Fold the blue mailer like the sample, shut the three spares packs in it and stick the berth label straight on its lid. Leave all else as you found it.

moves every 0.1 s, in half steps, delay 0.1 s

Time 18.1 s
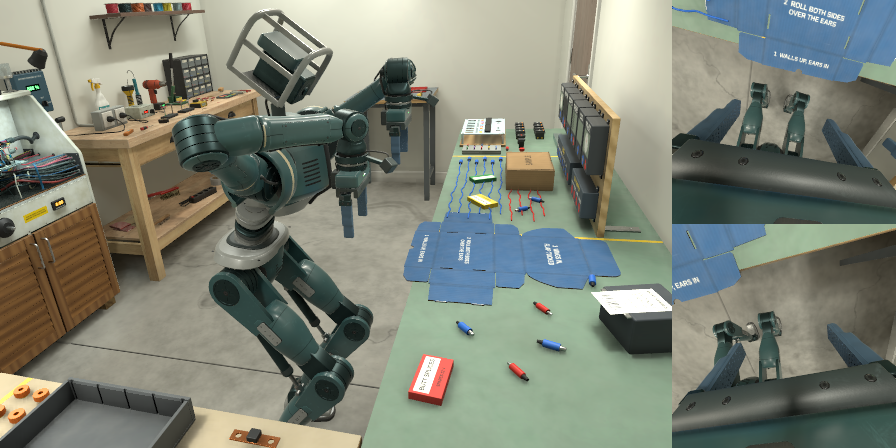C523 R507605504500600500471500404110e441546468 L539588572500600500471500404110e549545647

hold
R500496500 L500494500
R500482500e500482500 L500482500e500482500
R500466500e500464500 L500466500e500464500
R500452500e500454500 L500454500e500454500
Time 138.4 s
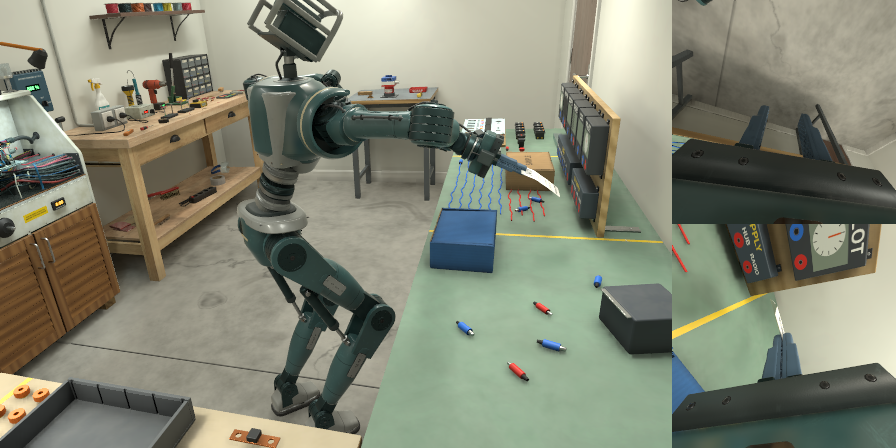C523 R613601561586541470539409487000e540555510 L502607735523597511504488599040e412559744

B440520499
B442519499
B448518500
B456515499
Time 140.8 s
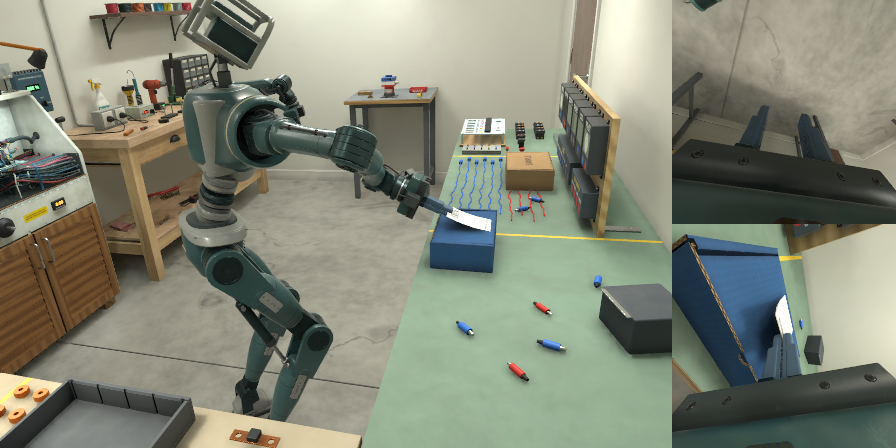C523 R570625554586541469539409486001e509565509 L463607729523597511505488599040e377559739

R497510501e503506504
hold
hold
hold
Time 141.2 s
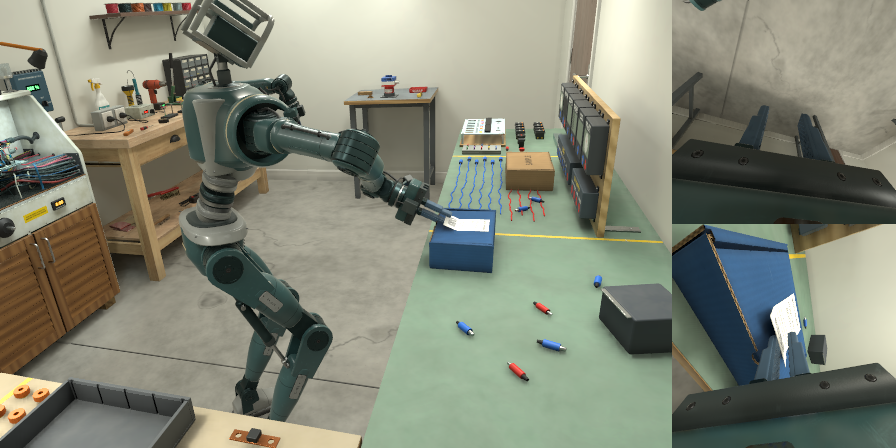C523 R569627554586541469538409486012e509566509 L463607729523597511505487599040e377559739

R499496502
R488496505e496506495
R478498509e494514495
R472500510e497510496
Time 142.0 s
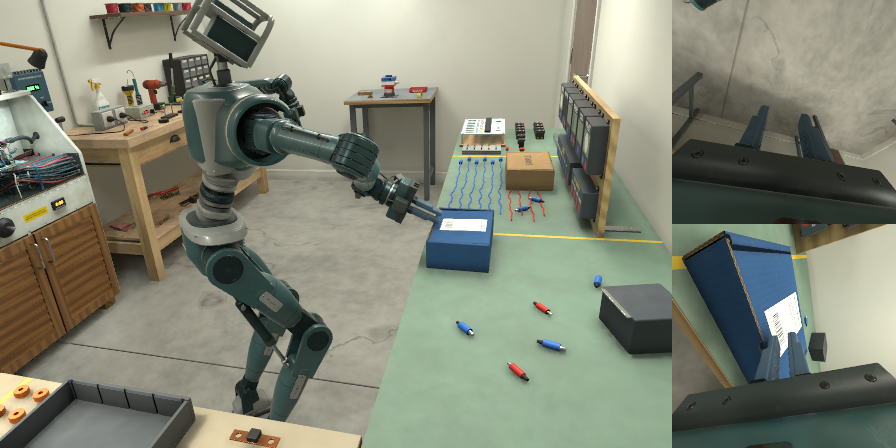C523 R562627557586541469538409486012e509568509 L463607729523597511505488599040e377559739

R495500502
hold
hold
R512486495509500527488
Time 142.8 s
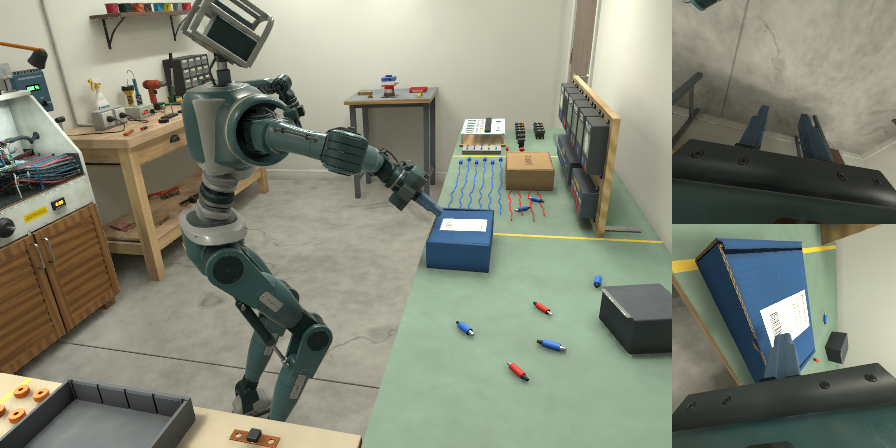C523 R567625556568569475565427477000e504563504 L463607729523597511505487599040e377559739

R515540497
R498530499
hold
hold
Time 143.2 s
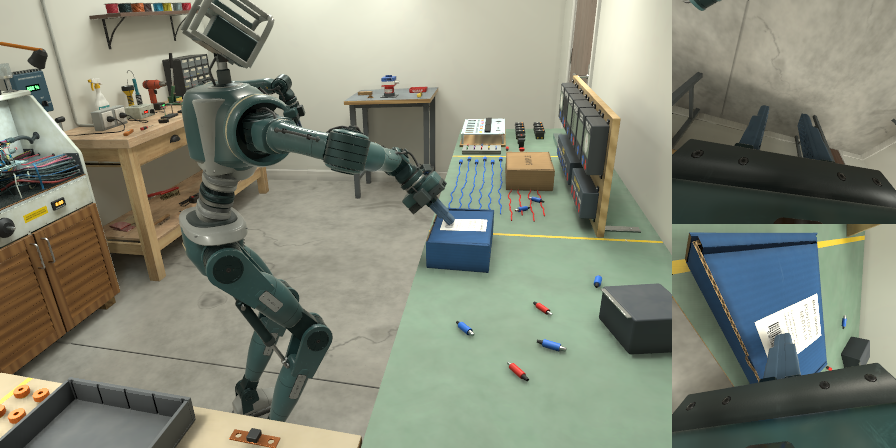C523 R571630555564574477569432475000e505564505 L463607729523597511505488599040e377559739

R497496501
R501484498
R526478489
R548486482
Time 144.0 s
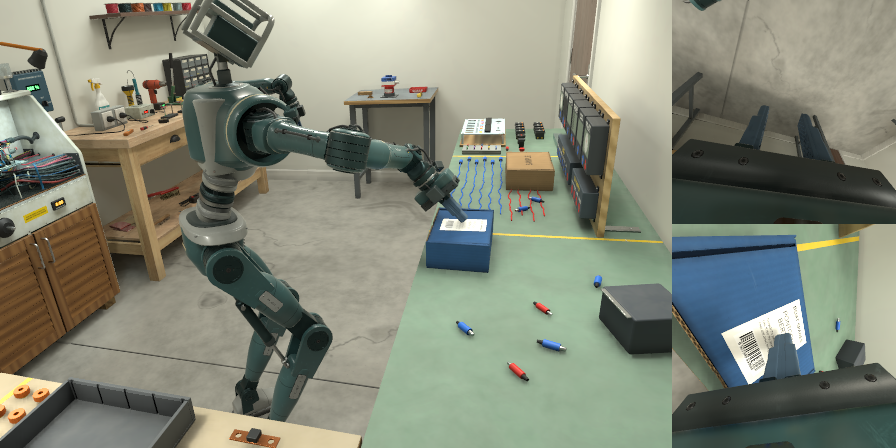C523 R579629552563574477570433475000e506564506 L463607729523597511505488599040e377559739

hold
hold
R500498500
R504486497
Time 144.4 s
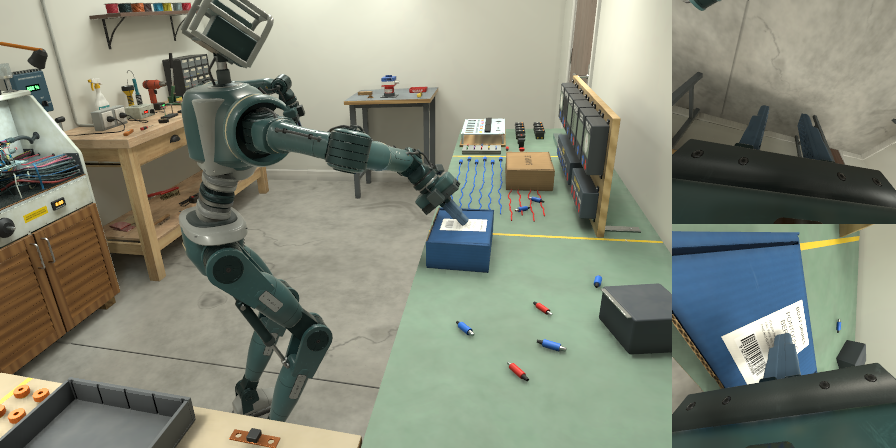C523 R579630552564573477569432475000e506564506 L463607729523597511505488599040e377559739

R528480490
R548486482
R543502486
R524514492
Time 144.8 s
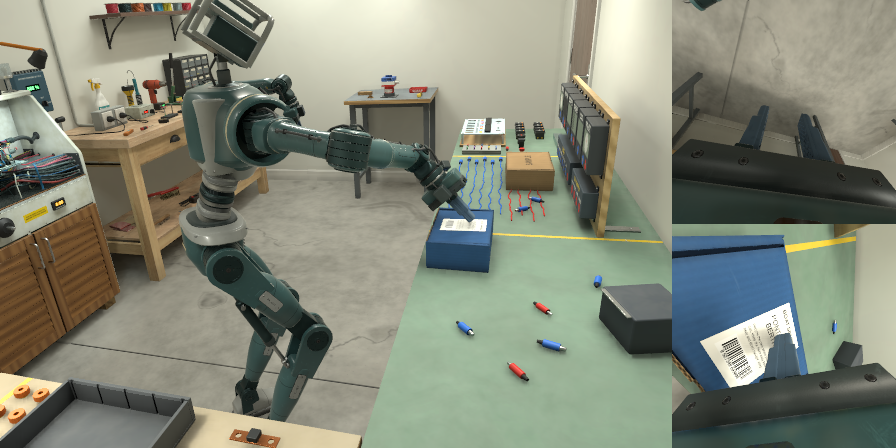C523 R586627549563574477570433475000e507563507 L463607729523597511505488599040e377559739

R508520497e510498507
R500522500
R499516502
hold
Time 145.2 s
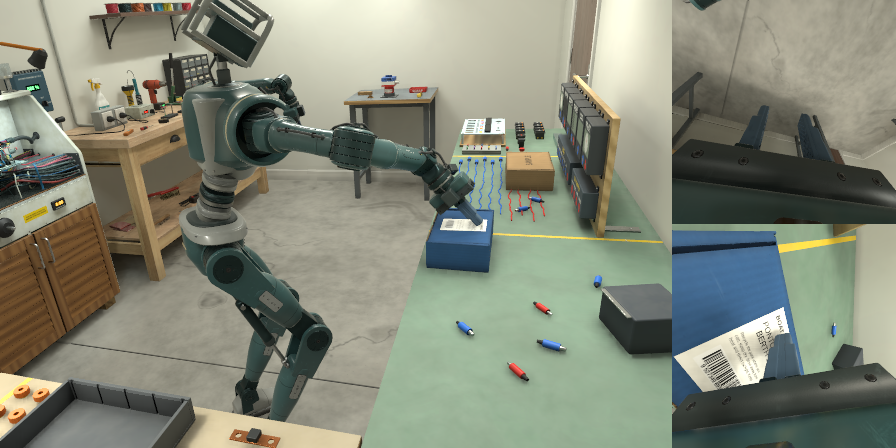C523 R587629549564573477569432475000e508563508 L463607729523597511505488599040e377559739

hold
R498482499
R495450497500500504540
R470428489503500504500
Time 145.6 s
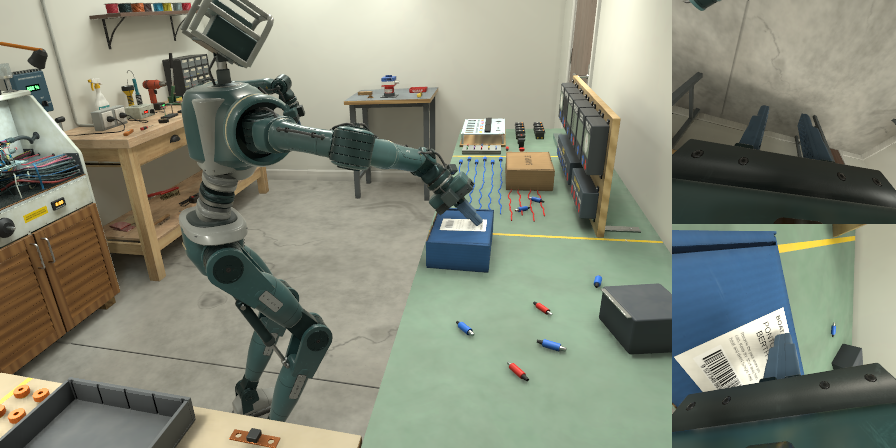C523 R587627549563574477570433475000e507562507 L463607729523597511505488599040e377559739

R436432480502500505500
R417444473502500505500
R414456471503500506500
R417462468503500508500
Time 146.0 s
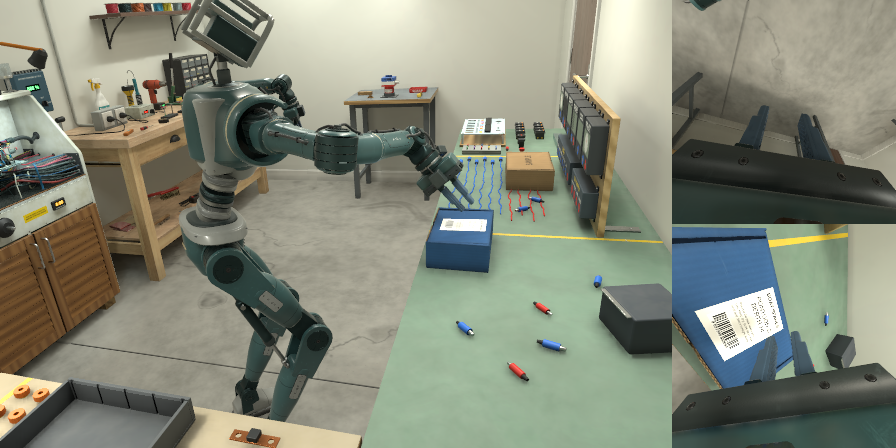C523 R574614545561577479572436474029e493563497 L463607729523597511505488599040e377559739

R421466466501500507500e428518465
R426466464501502507500e430526470
R424468465503502508500
R394472479
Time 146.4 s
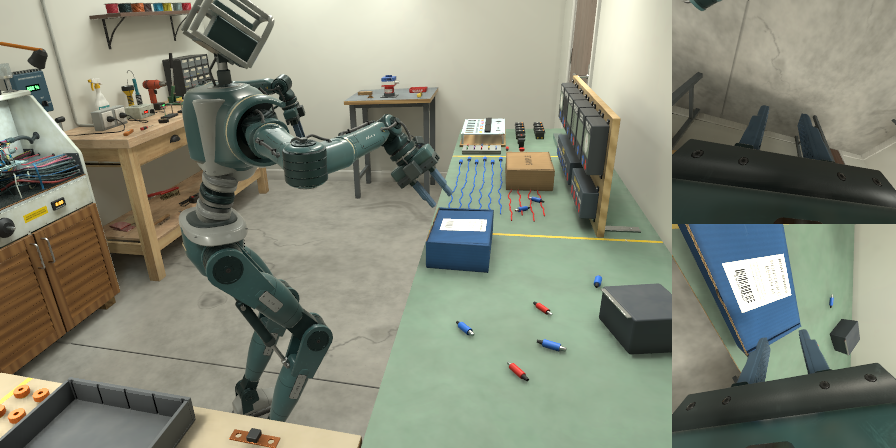C523 R557606538557580480575440473040e478568490 L463607729523597511505488599040e377559739

R373478493502500505500
R411486499
R466496500
hold
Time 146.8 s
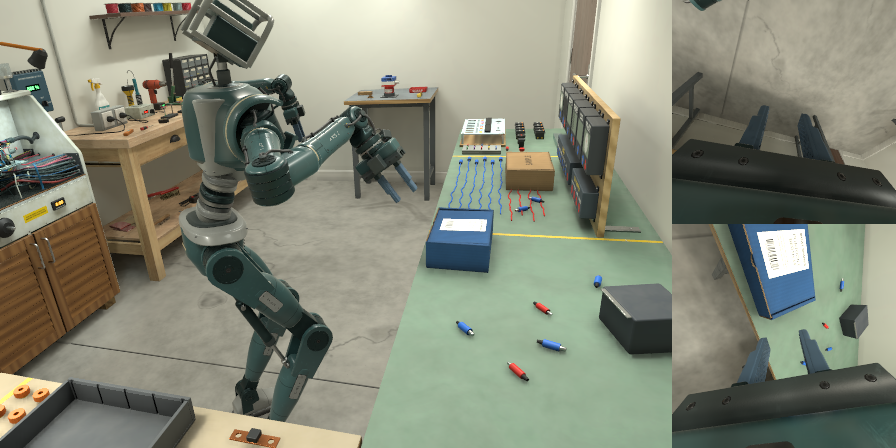C523 R537602536554582481577442473040e465571487 L463607729523597511505488599040e377559739

hold
hold
hold
hold
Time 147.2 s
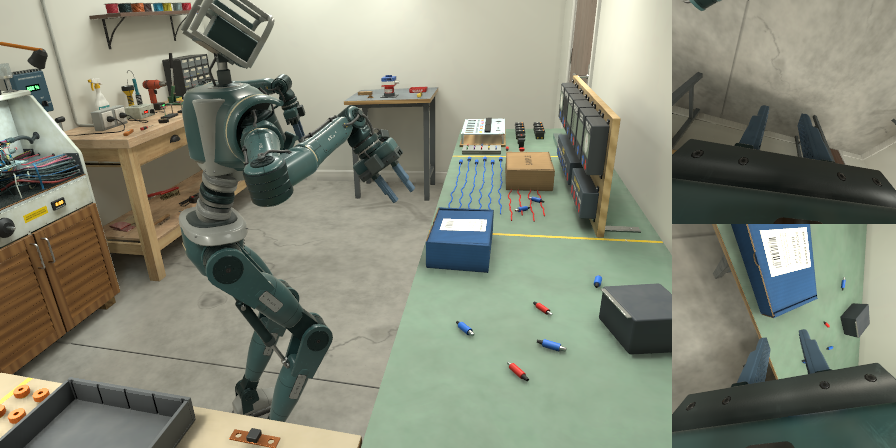C523 R537602536554582481577443472040e465571487 L463607729523597511505488599040e377559739

hold
hold
hold
hold
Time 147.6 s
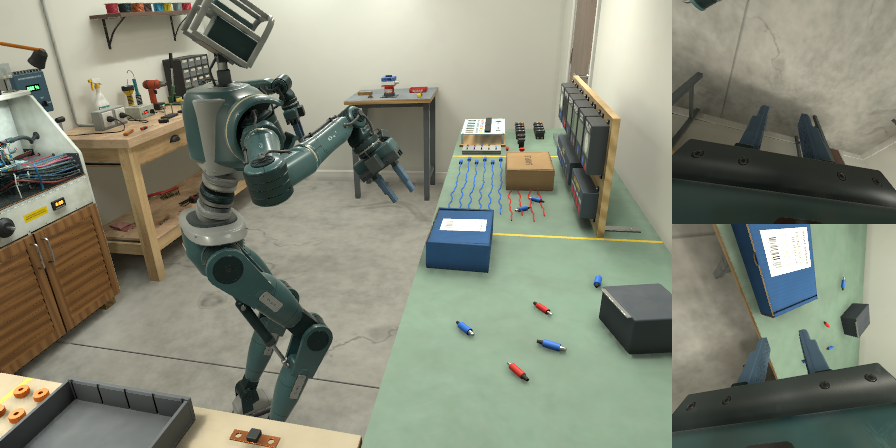C523 R537603536554582481577443472040e465571487 L463607729523597511505488599040e377559739

hold
hold
hold
hold
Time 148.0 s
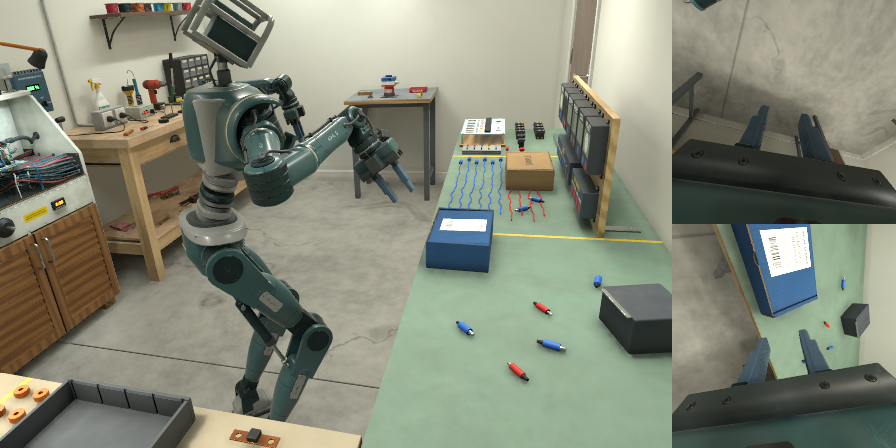C523 R537603536554582481577443472040e465571487 L463607729523597511505488599040e377559739

done
